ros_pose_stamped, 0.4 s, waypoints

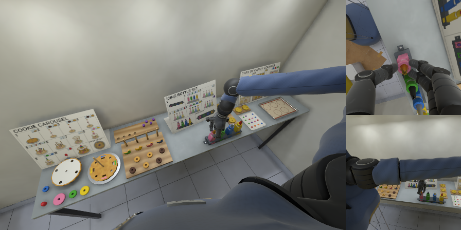R 532 -412 119, -1 1 -100, 96 -29 -1, 24, tips 0 -24 176, 15 22 177, -15 23 178. Base. Head -15 50. Camera 138 -20 884, 61 -16 -77, -26 -97 0
pose: {position: {x: 0.5325, y: -0.4117, z: 0.1188}, orientation: {x: -0.802, y: -0.597, z: 0.000, w: 0.004}}
gripper: {position: 0.0245}
thumb: {thumb_x: 0.0000, thumb_y: -0.0244, thumb_z: 0.1763}
index: {index_x: 0.0152, index_y: 0.0224, index_z: 0.1773}
middle: {middle_x: -0.0152, middle_y: 0.0228, middle_z: 0.1782}
base: {forward: 0.0000, left: 0.0000, turn_left: 0.000}
head: {pan: -0.260, tilt: 0.874}

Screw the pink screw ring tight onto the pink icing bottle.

pose: {position: {x: 0.5335, y: -0.4127, z: 0.1196}, orientation: {x: -0.815, y: -0.579, z: -0.002, w: 0.000}}
gripper: {position: 0.0241}
thumb: {thumb_x: 0.0000, thumb_y: -0.0258, thumb_z: 0.1765}
index: {index_x: 0.0152, index_y: 0.0231, index_z: 0.1773}
middle: {middle_x: -0.0152, middle_y: 0.0236, middle_z: 0.1782}
base: {forward: 0.0001, left: 0.0000, turn_left: 0.000}
head: {pan: -0.257, tilt: 0.874}
